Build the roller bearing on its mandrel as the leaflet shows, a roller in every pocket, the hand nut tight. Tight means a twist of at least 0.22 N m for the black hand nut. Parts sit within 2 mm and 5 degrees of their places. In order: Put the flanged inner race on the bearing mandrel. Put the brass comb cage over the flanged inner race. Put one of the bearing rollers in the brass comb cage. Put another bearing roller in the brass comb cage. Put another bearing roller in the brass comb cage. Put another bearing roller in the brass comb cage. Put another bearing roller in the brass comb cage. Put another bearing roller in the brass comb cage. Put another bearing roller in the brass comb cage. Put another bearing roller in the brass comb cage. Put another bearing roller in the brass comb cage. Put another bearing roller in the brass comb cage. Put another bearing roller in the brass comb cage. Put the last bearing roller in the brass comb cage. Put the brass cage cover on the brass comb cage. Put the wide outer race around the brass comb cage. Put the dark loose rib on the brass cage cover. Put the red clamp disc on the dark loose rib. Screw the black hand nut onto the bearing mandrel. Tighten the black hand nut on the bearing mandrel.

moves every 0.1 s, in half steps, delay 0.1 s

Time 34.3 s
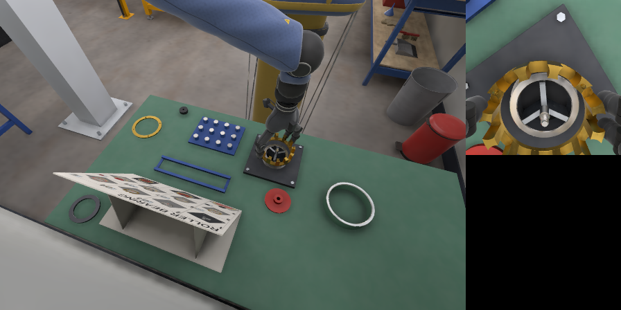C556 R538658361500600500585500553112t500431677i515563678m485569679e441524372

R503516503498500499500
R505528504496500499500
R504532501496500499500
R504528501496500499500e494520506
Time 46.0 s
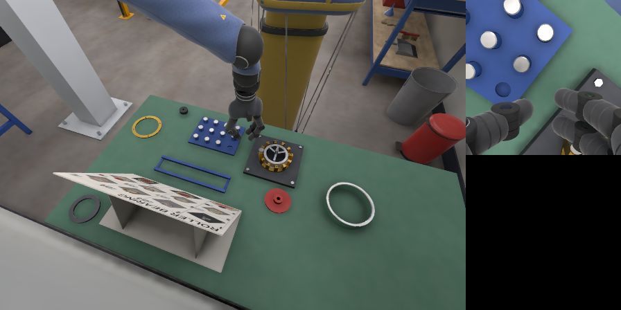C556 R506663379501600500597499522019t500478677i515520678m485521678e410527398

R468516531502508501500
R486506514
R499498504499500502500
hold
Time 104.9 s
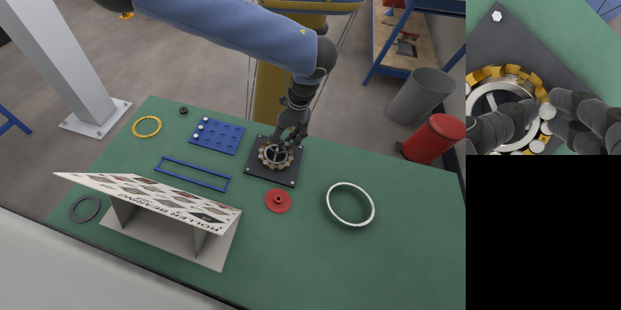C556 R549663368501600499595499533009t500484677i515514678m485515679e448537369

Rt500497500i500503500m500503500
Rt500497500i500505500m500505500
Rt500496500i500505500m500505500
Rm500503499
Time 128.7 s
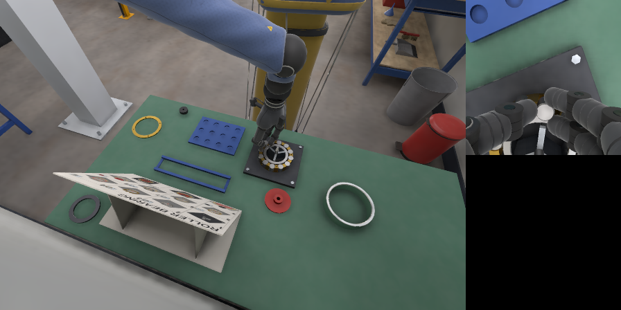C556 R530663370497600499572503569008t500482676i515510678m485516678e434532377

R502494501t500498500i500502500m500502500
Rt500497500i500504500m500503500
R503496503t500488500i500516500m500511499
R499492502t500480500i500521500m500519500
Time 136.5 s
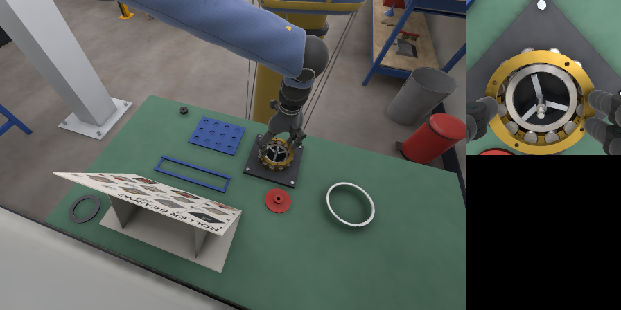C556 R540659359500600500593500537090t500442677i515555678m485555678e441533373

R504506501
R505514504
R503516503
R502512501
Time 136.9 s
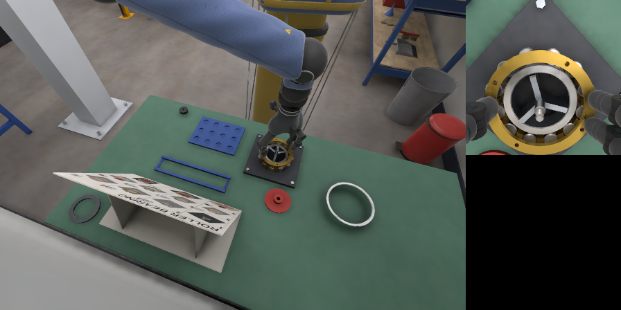C556 R541662360500600500593500537090t500442677i515555678m485555678e441535373

hold
hold
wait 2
Rt500519500i500486500m500486500
Rt500498505i500504503m500504503
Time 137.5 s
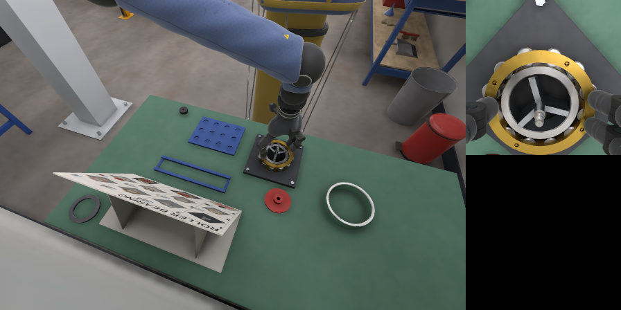C556 R540663360500600500593500537090t500442677i515555678m485555679e441535373

Rt500475503i500522503m500522503
R501498503t500466499i500530500m500530500
R501500503t500465494i500528497m500528497
R504496499t500482495i500518496m500518496
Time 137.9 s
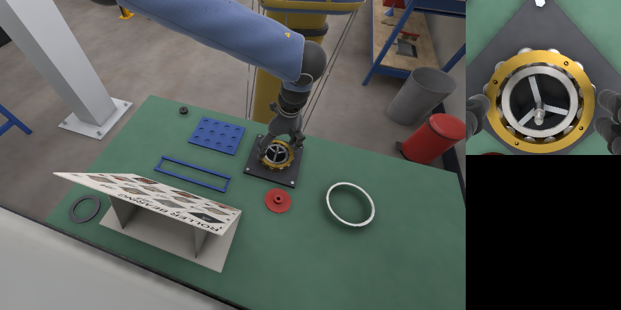C556 R540662360500600500593500537138t500417680i515578681m485578681e441535373

R514472490t500495498
R529454479
R553462459t500502501e544478471
R573482439e569488461
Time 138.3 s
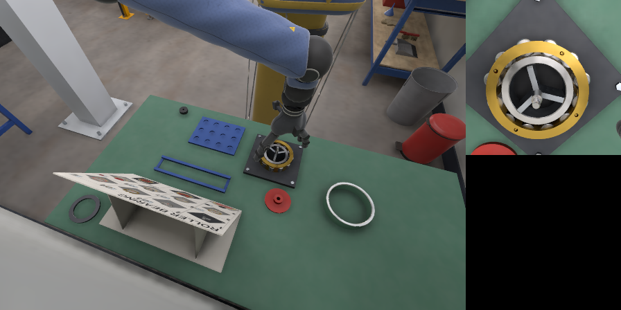C556 R545656356501600499593500537152t500407676i515590678m485590678e447531369

R583498430e580502461
R583506428e581510465
R582512432e584512468
R579512433e589512470
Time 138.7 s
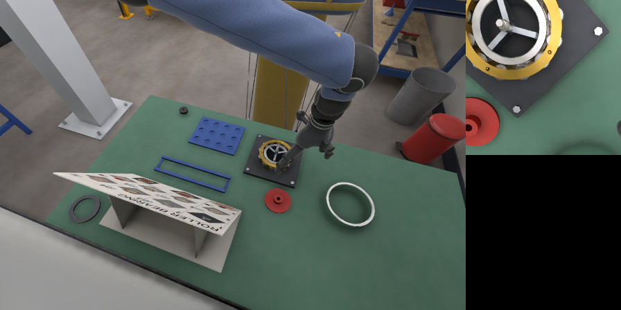C556 R563657340500600500593500537152t500408677i515590678m485591678e467532360

R580512431
R582512432
R582512432
R580512431
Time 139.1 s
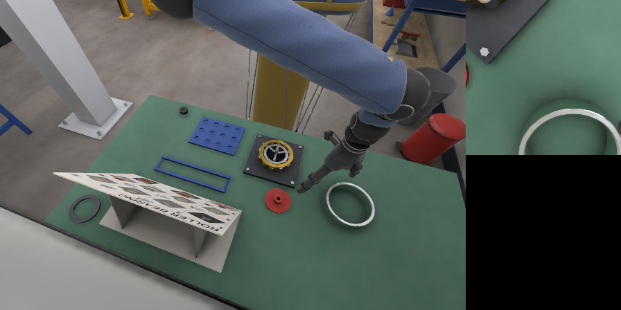C556 R580660324500600501593500537152t500408677i515590678m485591678e487535355

R570510440
R555506454e571504492
R530502477
R508498495
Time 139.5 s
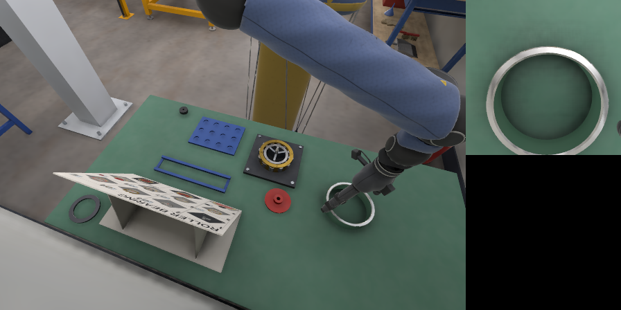C556 R594663312500600501593500537152t500408677i515590678m485591678e502536353

hold
hold
R501516504
R500536506499500502500
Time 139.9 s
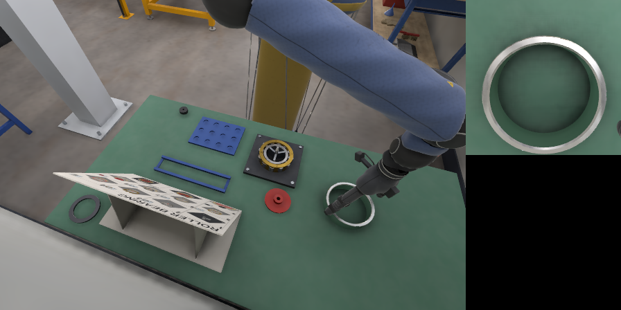C556 R594663312500600500593500537152t500408677i515590678m485591678e502537354

R502542505
R502534501
R499518502
hold
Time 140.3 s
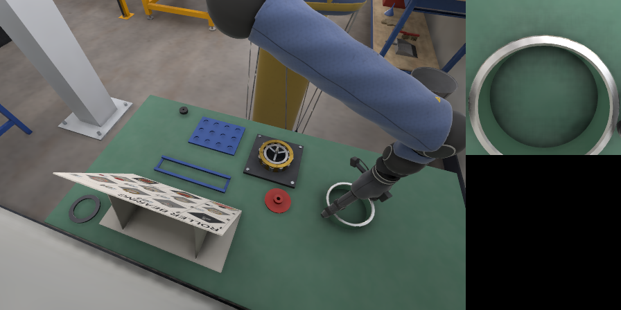C556 R594671312499600500593501537152t500408677i515590678m485591678e504542354

hold
hold
Rt500504500i500495500m500496500
Rt500505500m500495500
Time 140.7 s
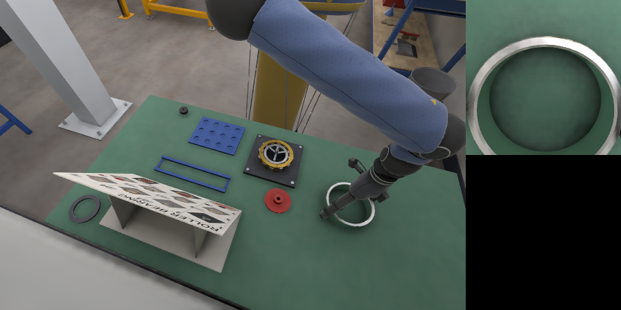C556 R594672313500600500593500537152t500409677i515589678m485590678e504542354

Ri500495500m500495500
Rt500503499i500495500m500496500
Rt500503499i500495500m500499500
Rt500504500i500501500m500501500
Rt500504500i500501500m500501500
Rt500507503i500491503m500492502
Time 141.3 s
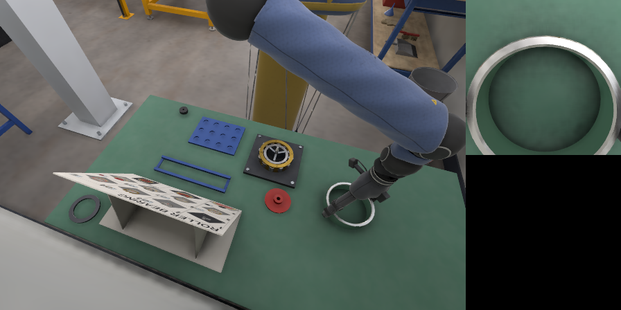C556 R594672313499600500593501537147t500416676i515586677m485586678e504542354

Rt500516504i500481504m500483504
Rt500525505i500474505m500476505
R499496504m500479504
R481486519t500526504i500477504m500479504
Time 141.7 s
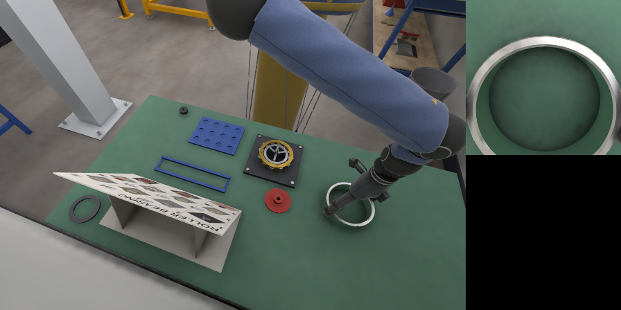C556 R594671313499600500593501537142t500417677i515582678m485583679e503542354

R461474537m500480504
R443458552
R433440563e410468508
R428438565e409464512
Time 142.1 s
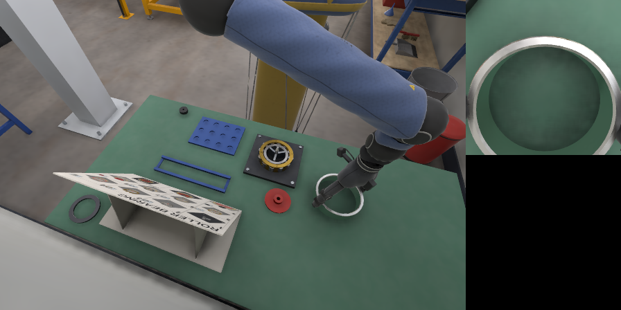C556 R582665323499600499593501537142t500417677i515582678m485582679e487538356

R430444564e414468516
R430448564e417472519
R430448564e420464520
R430448564e426432518
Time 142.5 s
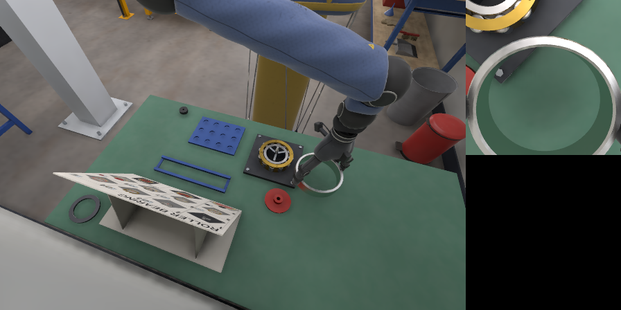C556 R565655337500600499593501537142t500417677i515582678m485582679e467530360

R430448564e429434521
R430450566e422450529
R430460566e419466535
R432488560e425492537
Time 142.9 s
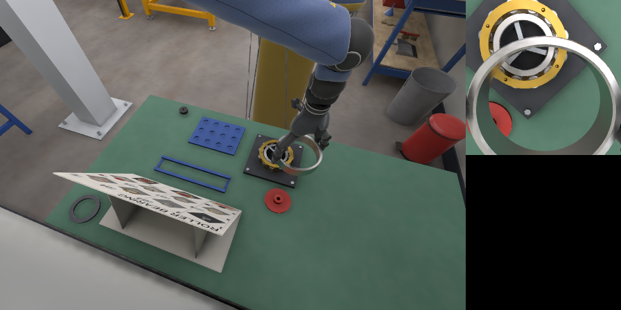C556 R549646351500600499593501537142t500417677i515582678m485582679e450519366

R440522555e437516535
R464544536e462530523
R486548516e485536512
R499530504e496526505
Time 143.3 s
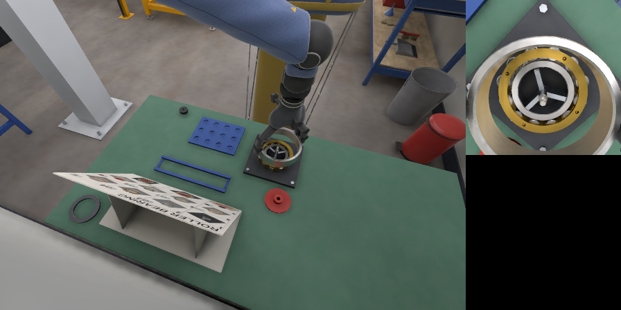C556 R539656359500600499593501537142t500417677i515582678m485582679e442525371

Re497508503
hold
hold
hold
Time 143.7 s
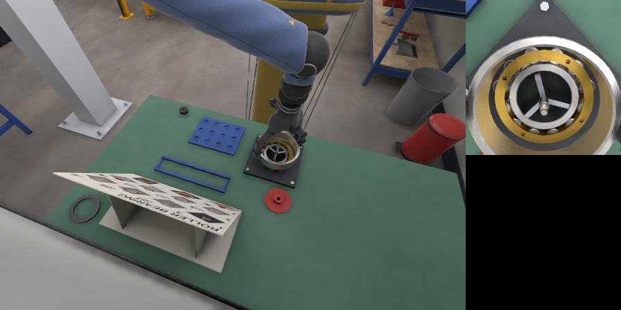C556 R539657359499600500593501537142t500417677i515582678m485582679e442527371

hold
R504504501
R504514501
R501514503501500498500
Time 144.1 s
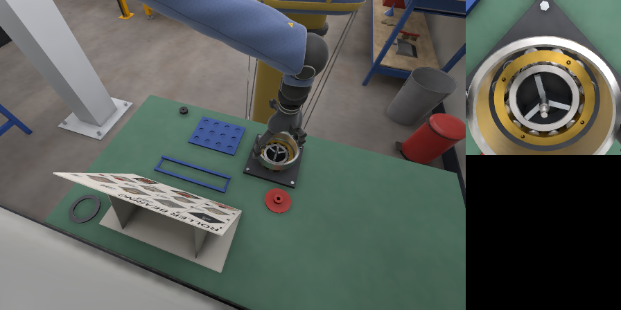C556 R539660359499600500593501537142t500417677i515582678m485582679e443528371

R501510503
R501516503e499514504
R504520501e504516501
R504518501e501516503
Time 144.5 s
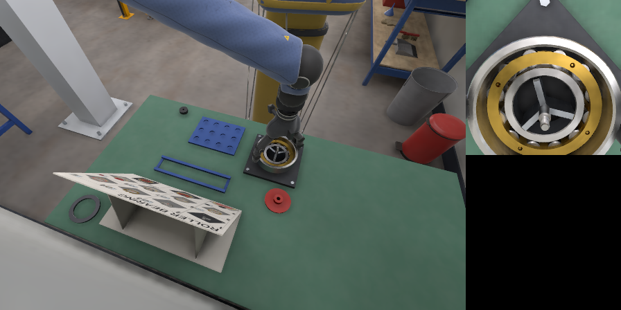C556 R539666359500600500593500537142t500417677i515582678m485582679e443532372

R503512503e499514504
R501502503e497504503
Re497500501
hold
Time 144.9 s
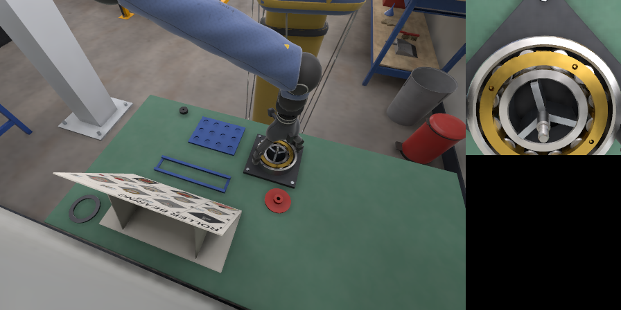C556 R540668359500600500593501537142t500417677i515582678m485582679e444533371

hold
R501500503t500513503i500489502m500490502
Rt500499500i500499500m500499500
Rt500499500i500502500m500502500
R501500503t500498500i500503500m500503500
Rt500497501i500503501m500503501
Rt500494500i500505500m500504500
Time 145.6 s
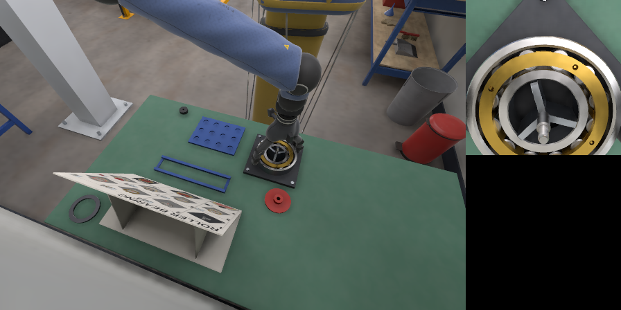C556 R539669359500600500593500537149t500414677i515585678m485586678e443534372

Rm500504500
Ri500503500
Rt500499500
hold
R502488501
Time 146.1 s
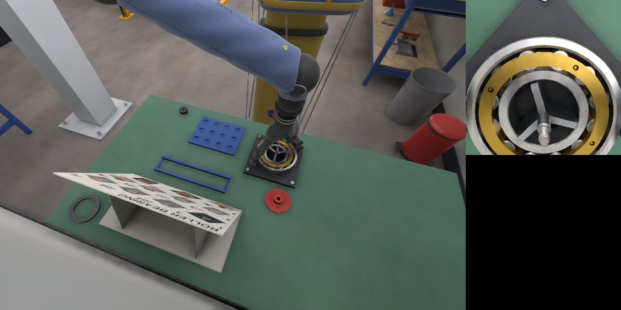C556 R539669359500600500593500537152t500408677i515591678m485591678e443534372

R502472501
R501460503
R503456503
R504466501e496476499
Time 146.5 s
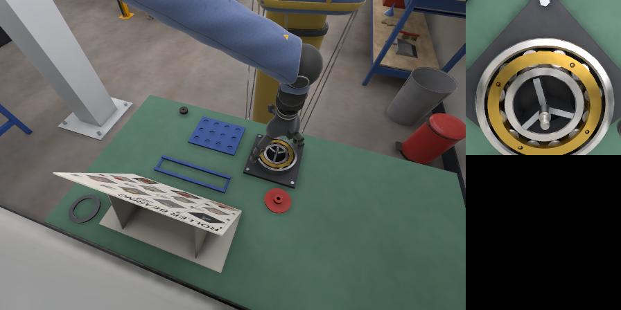C556 R539661359500600500593500537152t500408677i515591678m485591678e442530372

R504484501
hold
hold
hold
R501466503t500508500i500492500m500492500
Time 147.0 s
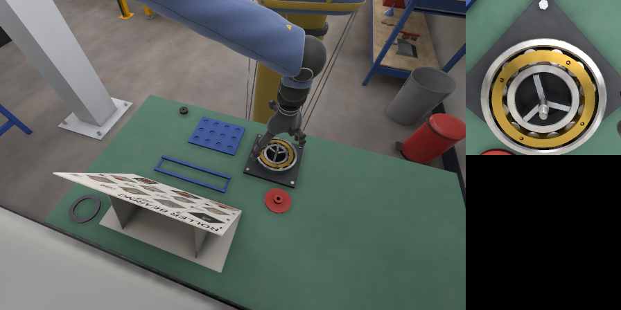C556 R539660359500600500593500537152t500408677i515591678m485591678e442528371

R501432503t500512500i500488500m500488500
R501408503t500511500i500489500m500489500
R503398503t500509499i500490499m500490499e490430503
R502390501t500507500i500489500m500489500
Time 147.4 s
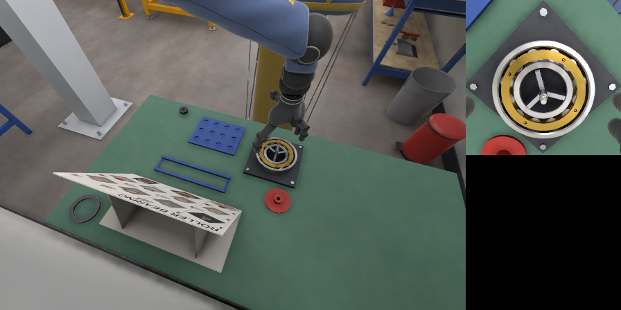C556 R539644359501600499593500537136t500420677i515578679m485578679e440515372

R502390501t500506500i500489500m500489500
R504390501t500506500i500488500m500488500e492430510
R501390503501500503500t500506500i500489500m500489500e494424511
R499388502t500507500i500489500m500489500e490424516
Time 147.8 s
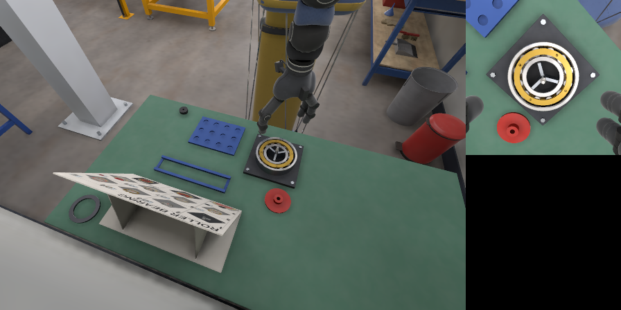C556 R539620359501600499593500537114t500428677i515565678m485565678e438499374

R494390498502498501500t500508500i500488500m500488500e486428522
R475400493502492501500t500509500i500495500m500495500
R452412487502486501500t500509500i500495500m500495500e453440549
R428440481502480501500t500509500i500497500m500497500e446426561
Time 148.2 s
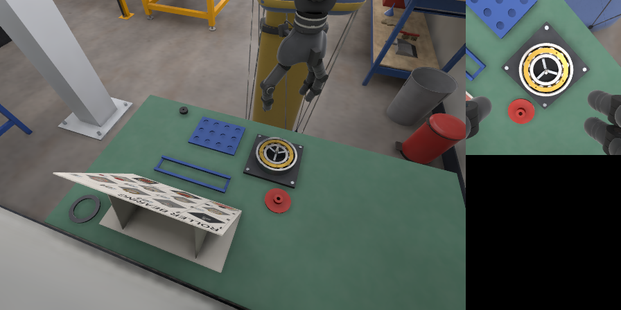C556 R535597358500600499591500541093t500438677i515554678m485554678e431483382

R411466476502476501500t500509500e449410571
R401486473500474500500t500503500i500495500m500495500e457414574
R401498473500472500500i500499500m500499500e448458566
R399502472499472502500t500503500i500497500m500497500e440500559
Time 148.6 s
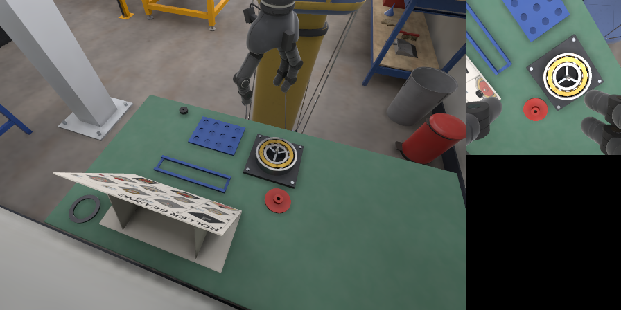C556 R514591352501600500582500558081t500446677i515550678m485550678e420467397

R398506472499472502500t500512499i500492499m500492499e442514556
R399506472499472502500t500502500i500499500m500499500e447514553
R401504473499472502500i500503500m500503500e452514551
R401502473497472501500t500495500e456514550
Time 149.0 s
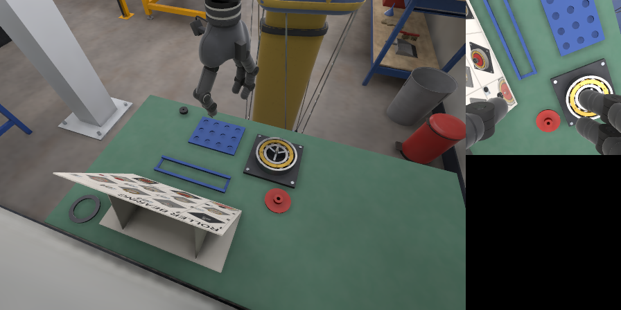C556 R490593345501600500567499574072t500452677i515546678m485546678e408470409

R402502471497472501500e460514547
R401504473499474502500e464520540
R399504472499474502500e466528537
R400504470499472502500
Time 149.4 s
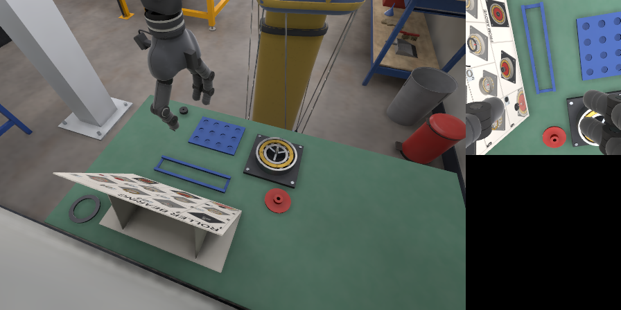C556 R467594339501600500550499587080t500448677i515550678m485550678e399473419

R400504470497472503500
R400504470497472503500
R399504472499472502500e487508519
R401504473499472502500e491506514
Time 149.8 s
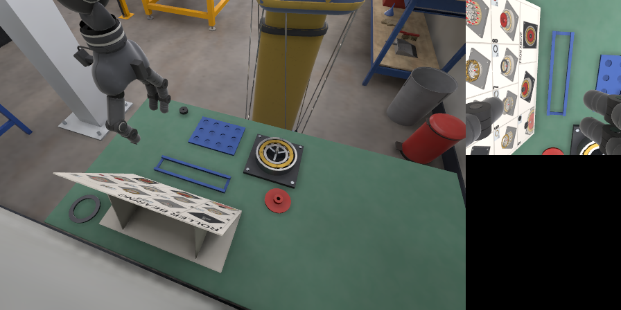C556 R443596332501600500529499596080t500448677i515550678m485550678e395476425

R402502471497472503500e492508510
R400502470497474503500e497506503
R398504472499474502500e501504496
R398504472499472502500e501512492
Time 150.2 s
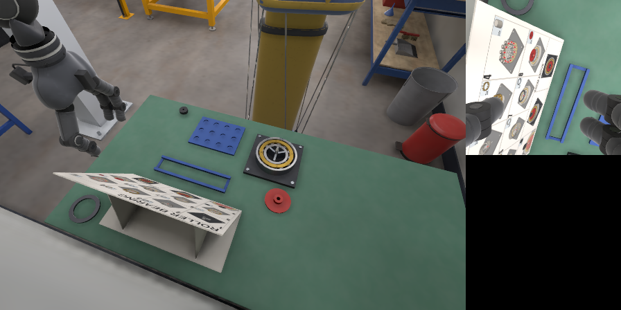C556 R420597326501600500508500600080t500448677i515550678m485550678e394477427

R399502472497472503500e495532490
R399502472497472503500
R399506472499472502500
R405516470499474504500e513530464
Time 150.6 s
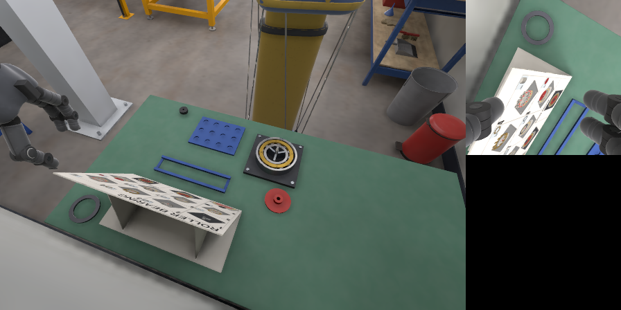C556 R396599319501600500486500599080t500448677i515550678m485550678e394481424

R410532472499476504500e512548462
R426558480499480502500e515550459
R448580486497484501500
R473594492497492503500
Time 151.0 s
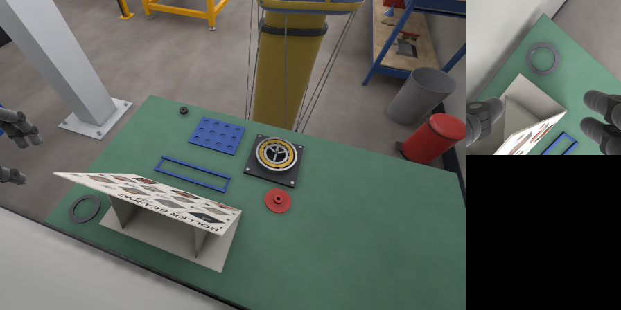C556 R377610314501600501469500595080t500448677i515550678m485550678e397490417

R492602499
R502604501
R506606500
R508608501
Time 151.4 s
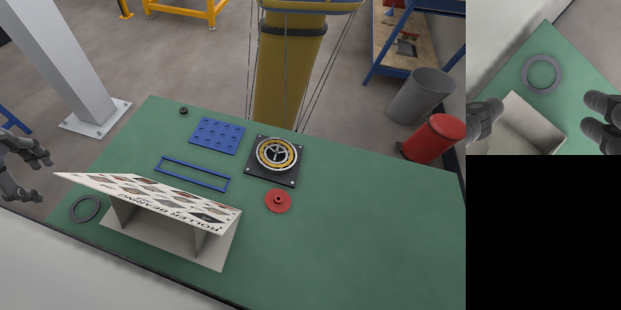C556 R374633313500600500467500594080t500448677i515550678m485550678e398503412

R506608502497500501500
R506606500
R506604500
R508590503
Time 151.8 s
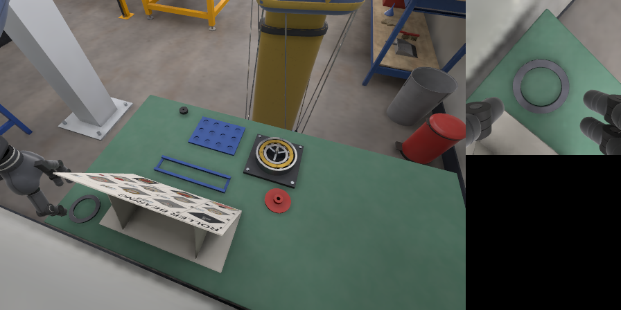C556 R374657312500600500466500594080t500448677i515550678m485550678e402518406

R508570501e521576484
R506536500e514558490
R504510506
hold
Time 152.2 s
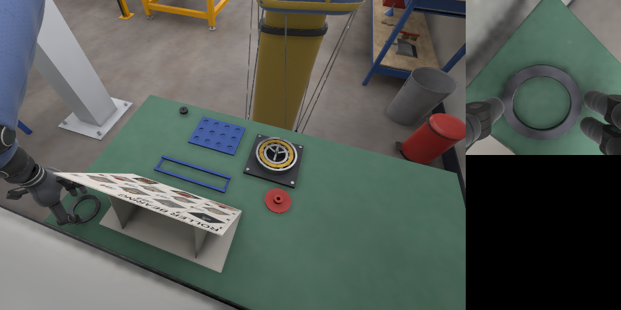C556 R374670312500600500466500594080t500448677i515550678m485550678e403527406

hold
hold
hold
hold
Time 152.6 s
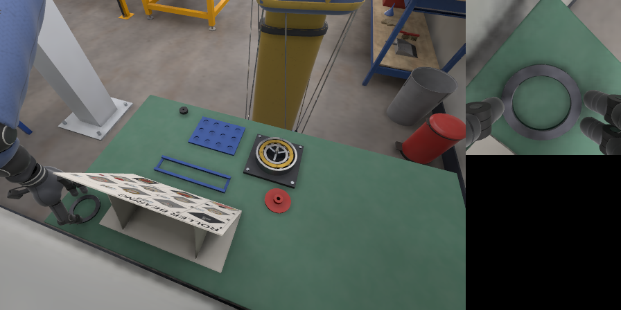C556 R375670313500600499467500594080t500448677i515550678m485550678e403527406

R504496501
hold
hold
hold
R502510505
